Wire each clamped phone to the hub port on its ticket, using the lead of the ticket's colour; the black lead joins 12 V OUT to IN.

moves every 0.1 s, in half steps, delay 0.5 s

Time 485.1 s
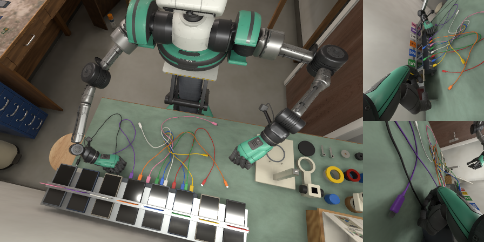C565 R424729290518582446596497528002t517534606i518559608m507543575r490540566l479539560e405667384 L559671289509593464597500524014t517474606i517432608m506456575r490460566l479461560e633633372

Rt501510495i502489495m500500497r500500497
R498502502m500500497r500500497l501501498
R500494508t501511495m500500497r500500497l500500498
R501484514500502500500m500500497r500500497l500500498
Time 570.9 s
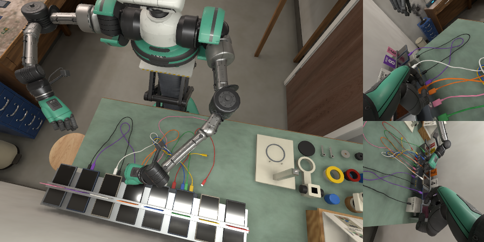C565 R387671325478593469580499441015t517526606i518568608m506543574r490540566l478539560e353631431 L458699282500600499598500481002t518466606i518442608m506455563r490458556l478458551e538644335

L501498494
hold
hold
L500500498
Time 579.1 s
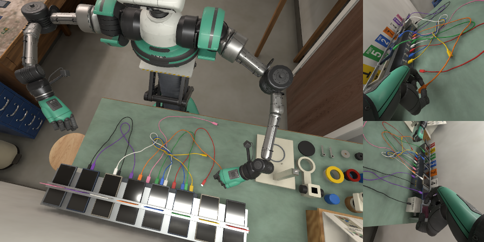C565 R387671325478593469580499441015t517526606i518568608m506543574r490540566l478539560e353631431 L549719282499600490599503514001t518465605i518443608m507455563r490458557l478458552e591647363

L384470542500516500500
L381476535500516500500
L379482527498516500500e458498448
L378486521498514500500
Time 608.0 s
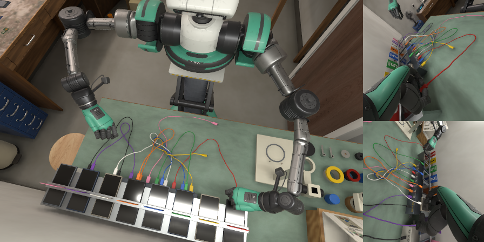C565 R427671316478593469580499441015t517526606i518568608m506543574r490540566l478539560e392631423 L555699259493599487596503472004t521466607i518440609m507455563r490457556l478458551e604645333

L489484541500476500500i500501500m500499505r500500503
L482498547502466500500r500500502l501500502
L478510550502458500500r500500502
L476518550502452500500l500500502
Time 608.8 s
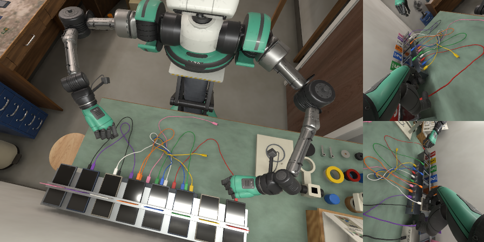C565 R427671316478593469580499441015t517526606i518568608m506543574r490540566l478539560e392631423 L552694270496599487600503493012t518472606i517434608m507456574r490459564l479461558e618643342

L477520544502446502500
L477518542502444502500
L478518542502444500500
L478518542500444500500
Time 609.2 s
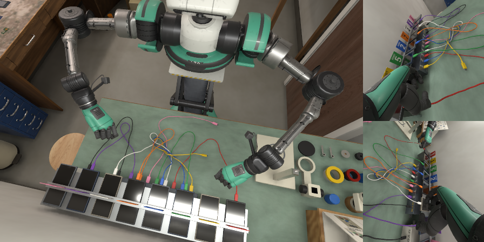C565 R427671316478593469580499441015t517526606i518568608m506543574r490540566l478539560e392631423 L547698280501599487595503531012t518472606i517434608m507456574r490459566l478461560e628641350

L477520542500444502500
L477520542500446502500
L476522540500450502500e469522472
L478524538500456502500
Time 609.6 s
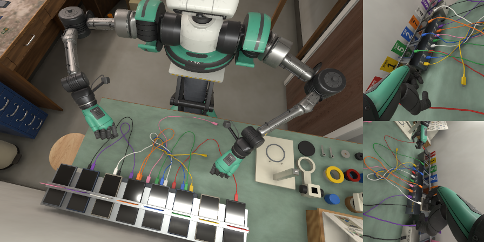C565 R427671316478593469580499441015t517526606i518568608m506543574r490540566l478539560e392631423 L542703290505599490575503566012t518472606i517434608m507456574r490459566l478461560e630641353

L481528535500462500500
L486532530500468500500
L490532521500476500500
L494532511500484500500
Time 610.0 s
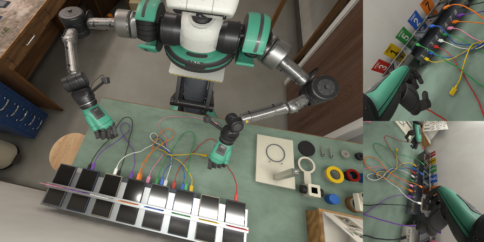C565 R427671316478593469580499441015t517526606i518568608m506543574r490540566l478539560e392631423 L537707299507599493544503590012t518472606i517434608m507456574r490459566l478461560e627645350

L495530507502490500500
L498524502
L500512500500500500500
L500504500
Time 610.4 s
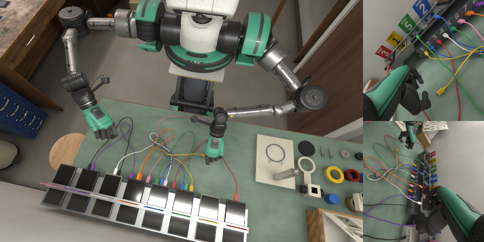C565 R427671316478593469580499441015t517526606i518568608m506543574r490540566l478539560e392631423 L533713306508600495518504598012t518472606i517434608m507456574r490459566l478461560e619651344

L500500502
hold
hold
hold
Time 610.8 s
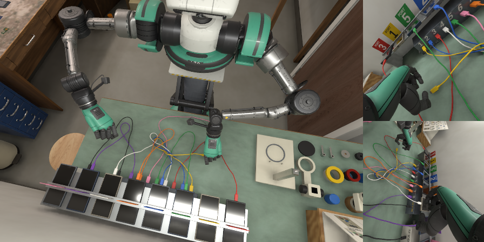C565 R427671316478593469580499441015t517526606i518568608m506543574r490540566l478539560e392631423 L533719307509600496512503599012t518472606i517434608m507456574r490459566l478461560e616655343

L490506508489502505500t500495500i501505500
L481512515479504509500t500495498i501506497m500500499r500500499l501500499
L481518516481504508500t499499500i500502499m499500500r500501500l501500500e492516502
L486520511487502507500t500500499i501503499
L493518506t501492497i502509497m500500498r500500498l500500498
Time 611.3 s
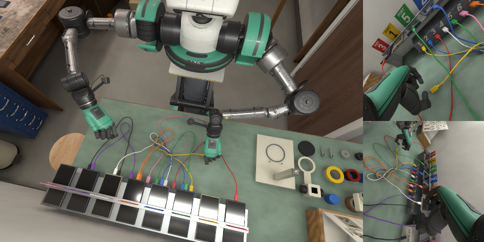C565 R427671316478593469580499441015t517526606i518568608m506543574r490540566l478539560e392631423 L533719307508600496513503599012t518472606i517434608m507456574r490459566l478461560e616656343

L498516500t500498501i500500501m500500501r500499500l500499500
L500514500t500494498i500505498m500500499r500500499l500500499
L500514500t499503502i498495502m500500502r500500501l500500501
L500514500m500500501
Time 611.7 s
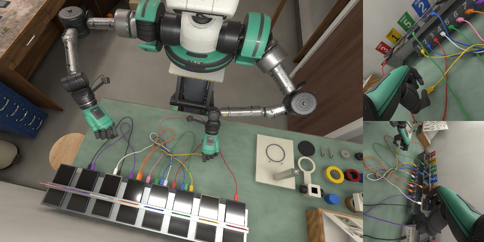C565 R427671316478593469580499441015t517526606i518568608m506543574r490540566l478539560e392631423 L530722309504599485515514598005t518468605i518439606m506456573r490459566l479461559e615658344

L500512500r500500501
L500510500
L500508500
hold
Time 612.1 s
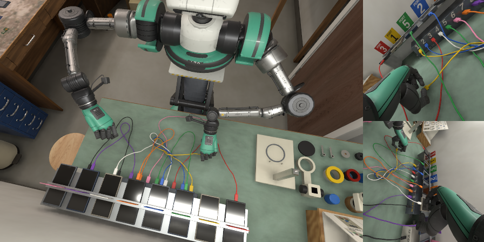C565 R427671316478593469580499441015t517526606i518568608m506543574r490540566l478539560e392631423 L529726310503598482515517597000t518464605i519442606m506456573r490459565l479461559e614660344

hold
hold
hold
hold
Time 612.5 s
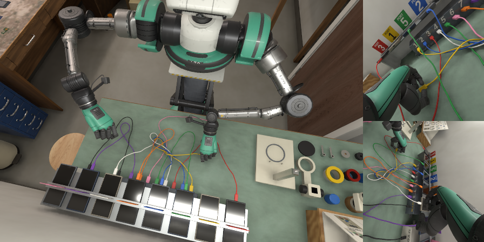C565 R427671316478593469580499441015t517526606i518568608m506543574r490540566l478539560e392631423 L529728310503598482515517597004t517466606i518439607m506456574r490460566l479461559e614662344

hold
hold
L500496500
L500492502
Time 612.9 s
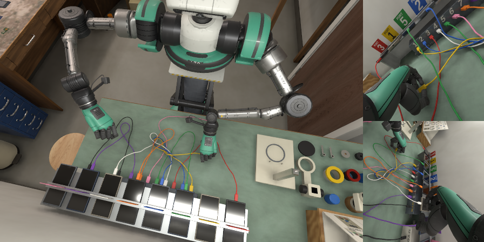C565 R427671316478593469580499441015t517526606i518568608m506543574r490540566l478539560e392631423 L529729310503598482515517597004t517467606i518439607m506456574r490460566l479461559e613662344

L500490502
L500490502
L501490504
hold
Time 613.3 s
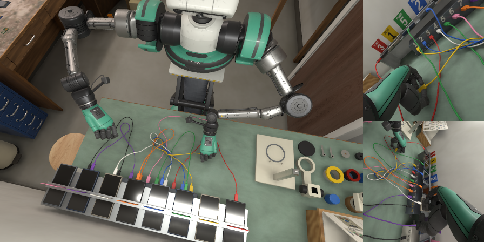C565 R427671316478593469580499441015t517526606i518568608m506543574r490540566l478539560e392631423 L529729310503598482515517597004t517467606i518439607m506456574r490460566l479461559e613662344

L500496502
hold
hold
hold
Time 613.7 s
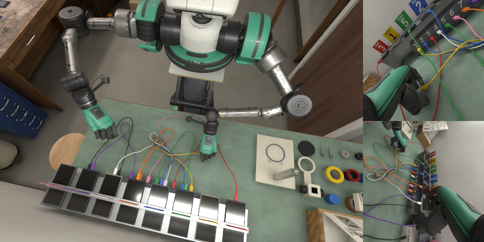C565 R427671316478593469580499441015t517526606i518568608m506543574r490540566l478539560e392631423 L529727310503598482515517597004t517467606i518439607m506456574r490460566l479461559e614661344

L502502502
L503502503
L501504504
L500506502
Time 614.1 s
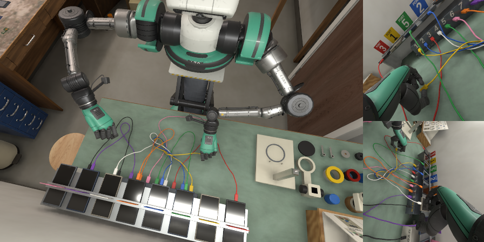C565 R427671316478593469580499441015t517526606i518568608m506543574r490540566l478539560e392631423 L529726311503598482515517597004t517467606i518439607m506456574r490460566l479461559e614661344

L500506500
L500504500
L500504498
L499506496
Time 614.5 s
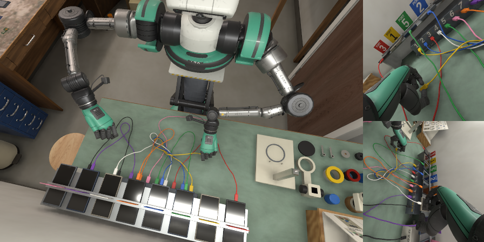C565 R427671316478593469580499441015t517526606i518568608m506543574r490540566l478539560e392631423 L529727311503598482515517597004t517467606i518439607m506456574r490460566l479461559e614661345

L499506496
L501504496
L502502498
hold
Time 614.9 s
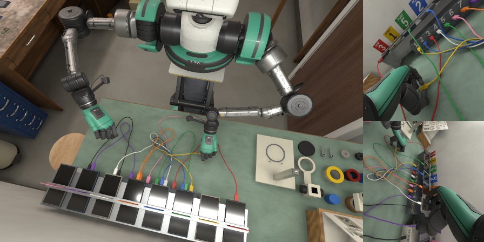C565 R427671316478593469580499441015t517526606i518568608m506543574r490540566l478539560e392631423 L529728311503598482515517597004t517467606i518439607m506456574r490460566l479461559e614662345

hold
hold
hold
L500494500
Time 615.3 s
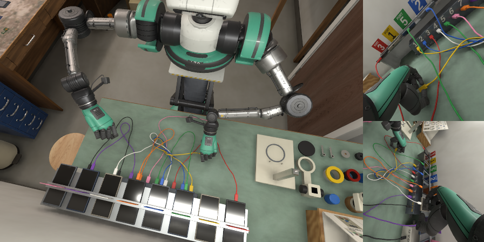C565 R427671316478593469580499441015t517526606i518568608m506543574r490540566l478539560e392631423 L529729310503598483515517597004t517467606i518439608m506456574r490460566l479461559e614662345

L500490500
L498486498506500499500e498486492
L498484498511500495500
L498486498515500495500
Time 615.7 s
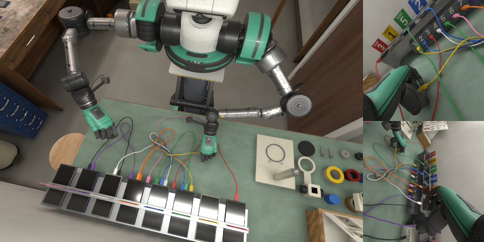C565 R427671316478593469580499441015t517526606i518568608m506543574r490540566l478539560e392631423 L529729310503598482515517597004t517467606i518439608m506456574r490460566l479461559e614662345

L498492498515500495500
L497496497512502497500
L498498498508502498500
L500498500
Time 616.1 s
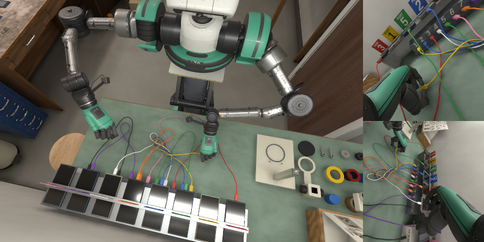C565 R427671316478593469580499441015t517526606i518568608m506543574r490540566l478539560e392631423 L529727310503599484515515598004t517467606i518439608m506456574r490460566l479461559e614661344

hold
hold
hold
hold
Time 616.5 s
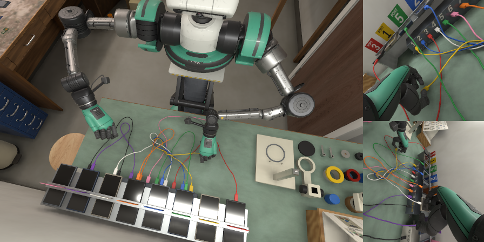C565 R427671316478593469580499441015t517526606i518568608m506543574r490540566l478539560e392630423 L528726310506600494515505599004t517467606i518439608m506456574r490460566l479461559e613659343

Lt500497500i500502500
L502500500t500495500i500505500
L502502500
L500504502i500505500
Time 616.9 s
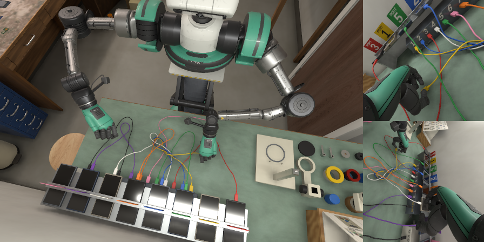C565 R427671316478593469580499441015t517526606i518568608m506543574r490540566l478539560e392630423 L528725310506600496516503599004t517467606i518439608m506456574r490460566l479461559e613658342

L500506502i500505500
L500508500t500499500i500505500
L500508500500498500500t500499500
L500506500t500497500i500503500
L500506498t501498498i501503498
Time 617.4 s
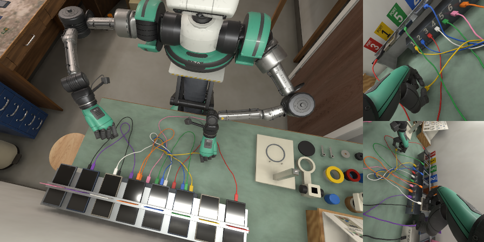C565 R427671316478593469580499441015t517526606i518568608m506543574r490540566l478539560e392630423 L529726310506600496516503599000t517462606i518443608m506457574r490460566l479461559e613658342

L499508496t501497498i501504497m500500498r500500499l500500499
L500508498i501505497r500500498
L500506500m500500497l501500498
L500504500r500500498
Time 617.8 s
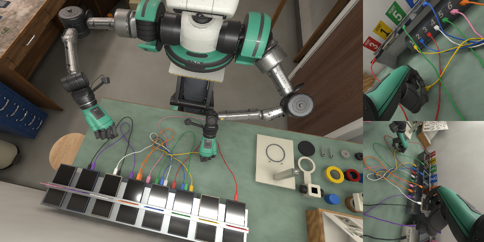C565 R427671316478593469580499441015t517526606i518568608m506543574r490540566l478539560e392630423 L528727310506600496515503599000t517461606i519447608m506457574r490460566l479461559e613659343

Lt501497499i501504498
Lt501496498m500500499r500499498l500499499
Lt501495498i501505497
Li501506497m500500498l500499499
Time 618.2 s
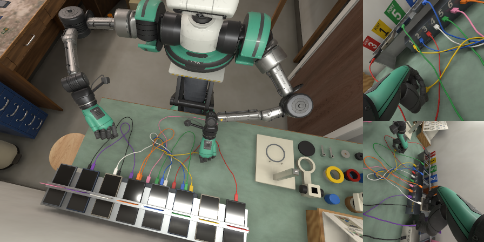C565 R427671316478593469580499441015t517526606i518568608m506543574r490540566l478539560e392630423 L528728309506600496515503599000t518460605i519448607m506457572r490460565l478461558e612660342

Lt501494497i501506496r500500499l500500499
Lt501493497i501507496
Li501507496m500500499r500500499l500500499
Lt501492496i500508495r500500499
Lm500500499
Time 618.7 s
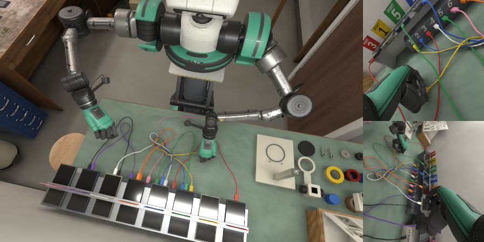C565 R427671316478593469580499441015t517526606i518568608m506543574r490540566l478539560e392630423 L528729309506600496515503599000t518460605i520449607m506456570r490459562l479460556e612660343

L500500502t501491496i500509495r500500499
L501498504t502494497i501505496m500500501r500500501l501500501
L501498506t501500500i500498499m500501503r500500502l500500502
L502498508t500504501i499494500m500500506
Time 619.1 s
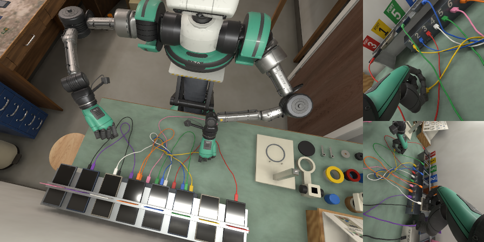C565 R427671316478593469580499441015t517526606i518568608m506543574r490540566l478539560e392630423 L528729309506600496515503599000t518459605i522450607m506456569r490459561l478460555e612660343

L502498508t500505501i499494500r500500502l500500502
L502500508t500504501i499496501r500500502l500500502
L501500506r500500502
Lr500500502
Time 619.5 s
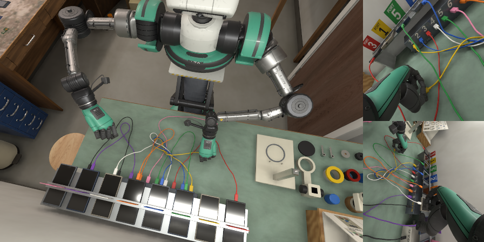C565 R427671316478593469580499441015t517526606i518568608m506543574r490540566l478539560e392630423 L528729310506600496515503599000t517459605i520449607m506457569r490459561l479460556e612660343

L500502502l501501501
hold
hold
hold
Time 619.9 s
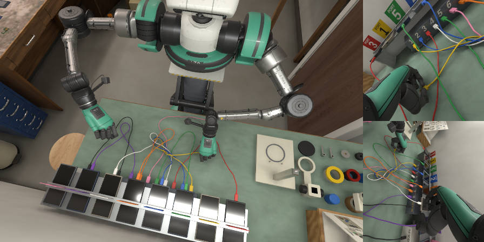C565 R427671316478593469580499441015t517526606i518568608m506543574r490540566l478539560e392630423 L529728311506600496515503599000t517463606i519443608m506456574r490459564l478460558e613660343

L500504500
hold
L500504502t500501501i499501499
hold
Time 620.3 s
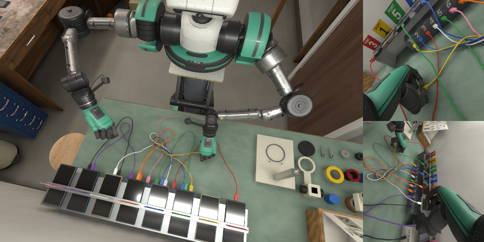C565 R427671316478593469580499441015t517526606i518568608m506543574r490540566l478539560e392630423 L529729311506600496515503599000t517463606i519442608m506456574r490459566l479461559e613660343

Li500501499
Lt501502502
L500504500t500505502i499498499
L500508502t500506502i499497499
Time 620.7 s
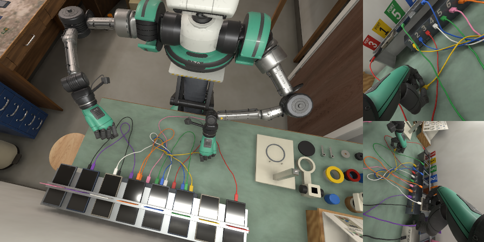C565 R427671316478593469580499441015t517526606i518568608m506543574r490540566l478539560e392630423 L529729311506600496515503599000t517463605i519442608m506456574r490459566l479461559e612660343

L499512504t500506503
L499514504t501506504i500499501
Lt501507505
L502512500t501505504i500501500
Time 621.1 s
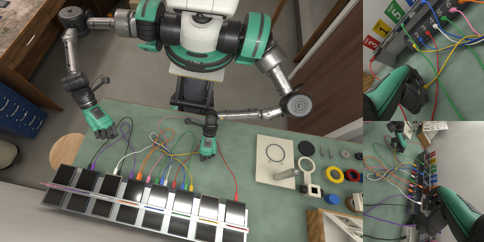C565 R427671316478593469580499441015t517526606i518568608m506543574r490540566l478539560e392630423 L529729311506600496515503599000t517463605i518442608m506456574r490459566l479461559e613660343

Lt501498501i501505497m500500498r500500499l500500499
L502510498t501491497i501508496m500500497r500500497l500500497
Lt501490496m500500497
Lt501494498i501504499m500500497r500500497
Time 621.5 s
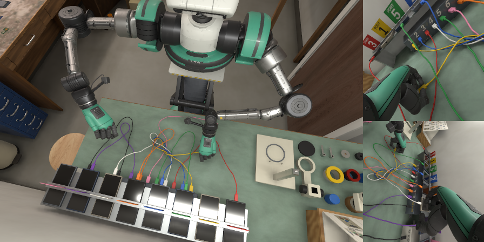C565 R427671317478592469580499441015t517526606i518568608m506543574r490540566l478539560e392630423 L528729312506600495515504599002t517464604i518439608m506456574r490459566l479461559e612661343

Lt500498500i500501501m500500497r500500497l501499498
Lt500500501i500500501m500500497l501499498
Lt500501501i500499501m500500497r500500497l500499498
Li500500501m500500497r499499498l500500498
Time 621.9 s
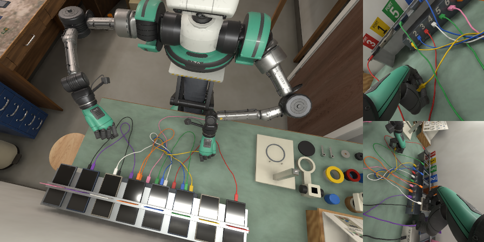C565 R427671316478593469580499441015t517526606i518568608m506543574r490540566l478539560e392631423 L529731312506600496515503599000t518463604i519444605m506456572r490459564l479461558e612661343

L500502500t500498499i500502499m500499498l500499498
Lt501496498i501504498m500499498r500499498
Lm500499498r500499498l500499498
L500500500t501494498i501505499m500499498r500499498
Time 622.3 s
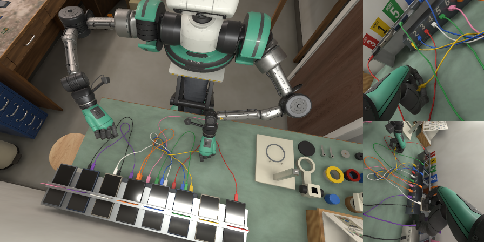C565 R427671316478592469580499441015t517526606i518568608m506543574r490540566l478539560e392630423 L529731312506600496515503599000t518463605i519443606m507456568r490459561l479460555e612661343

Lm500500498
Lr500499498
Li500505498l500500499
hold
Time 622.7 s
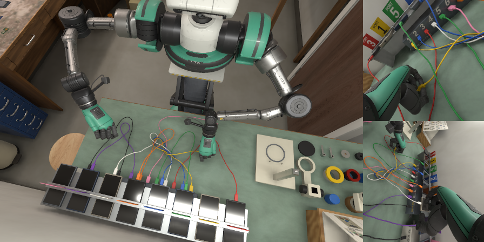C565 R427671316478593469580499441015t517526606i518568608m506543574r490540566l478539560e392630423 L529731312506600496515503599000t518463605i519444605m507455565r490458558l479459553e612661343

L500500500
L503492497
L508480492
L516470478e516474498
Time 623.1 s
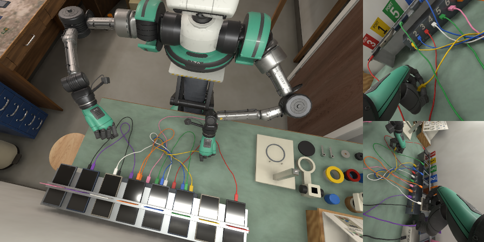C565 R427671316478593469580499441015t517526606i518568608m506543574r490540566l478539560e392630423 L529731312506600496515503599000t518462605i519444606m507455563r490457556l478458551e612661343

L521468465502502500500
L523474448506502499500
L523482436512504497500
L517488429516504497500
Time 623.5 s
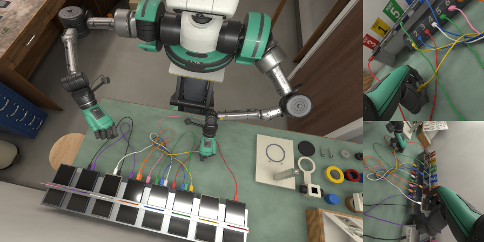C565 R427671316478593469580499441015t517526606i518568608m506543574r490540566l478539560e392630423 L529730312506600496515503599000t518462605i519444606m507455563r490457556l478459551e612661343

L508488426516504497500
L503494430514504497500
L500502434512504497500e475490479
L498520455e476498485
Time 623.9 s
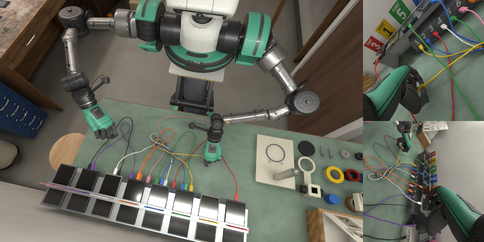C565 R427671316478592469580499441015t517526606i518568608m506543574r490540566l478539560e392631423 L534724303507600499516500599000t518462605i519444606m507455563r490457556l478459551e616656343

L497534478502502500500
L499536494
L500528500
hold
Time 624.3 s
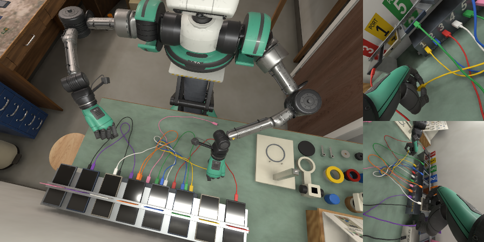C565 R427671316478593469580499441015t517526606i518568608m506543574r490540566l478539560e392631423 L536722288509599510519488597000t518462605i519444606m507455563r490457556l478459551e614652341

L500504502
hold
hold
hold
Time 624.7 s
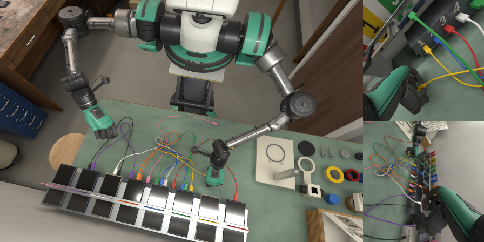C565 R427671316478593469580499441015t517526606i518568608m506543574r490540566l478539560e392630423 L535729283510599512520486597000t518462605i519444606m507455563r490457556l478458551e609654338

L500500498t500497499i500503499
L499500494t500501500i500501500
L498498492i500499500
L498498492t501501500i500498500
L499500494496500501500t501502500i500497500
